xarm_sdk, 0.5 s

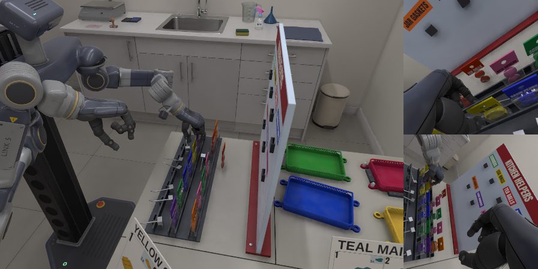R 427 -261 391, 29 0 -96, 55 82 17, 15, tips 15 25 125, 15 67 126, 6 43 75, -10 40 66, -21 39 59. L 520 105 121, 5 0 -100, -100 -8 -5, 15, tips 15 -25 124, 15 -68 125, 6 -43 74, -10 -40 66, -22 -39 59. Base. Camera 705 -726 788, -15 78 -60, 98 18 0
right.set_servo_cartesian([426.6, -261.4, 390.6, 170.0, 13.6, 143.7])
right.set_gripper_position(137)
right.move_thumb(14.6, 25.0, 124.6)
right.move_index(15.3, 67.4, 125.6)
right.move_middle(6.1, 43.5, 74.6)
right.move_ring(-10.1, 40.3, 65.8)
right.move_little(-21.5, 38.9, 59.4)
left.set_servo_cartesian([520.0, 104.8, 121.3, -177.2, -0.2, -85.6])
left.set_gripper_position(133)
left.move_thumb(14.8, -25.5, 124.2)
left.move_index(15.4, -67.9, 125.2)
left.move_middle(6.5, -43.1, 74.2)
left.move_ring(-10.0, -40.1, 65.6)
left.move_little(-21.7, -39.4, 59.2)
base.move(0.0, 0.0, 0.0)

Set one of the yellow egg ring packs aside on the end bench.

right.set_servo_cartesian([426.5, -261.4, 390.6, 170.1, 13.6, 143.7])
right.set_gripper_position(136)
right.move_thumb(14.7, 24.8, 124.7)
right.move_index(15.1, 67.9, 125.6)
right.move_middle(6.0, 43.4, 74.6)
right.move_ring(-10.1, 40.4, 65.6)
right.move_little(-21.2, 39.3, 59.2)
left.set_servo_cartesian([519.9, 104.9, 121.3, -177.2, -0.2, -85.6])
left.set_gripper_position(39)
left.move_thumb(14.8, -32.9, 124.2)
left.move_index(14.9, -60.4, 125.3)
left.move_middle(6.4, -43.3, 74.1)
left.move_ring(-10.1, -40.0, 65.3)
left.move_little(-20.8, -39.1, 58.4)
base.move(0.0, 0.1, 0.0)
